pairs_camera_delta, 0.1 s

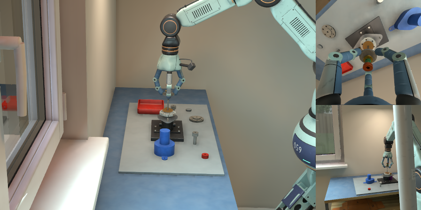R 39 -45 1938, -3 94 34, -87 14 -47, 39, tips 0 -28 146, 23 13 146, -24 14 146. Base. Camera 781, 3 -94 -34

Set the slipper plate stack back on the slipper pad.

position x=+0 y=+0 z=+0 rotation rx=+0.2 ry=+0.0 rz=+0.0 grip=-15 thumb thumb_x=+0 thumb_y=+8 thumb_z=-3 index index_x=-10 index_y=-6 index_z=-4 middle middle_x=+9 middle_y=-6 middle_z=-4 | base forward=+0 left=+0 turn_left=+0.0
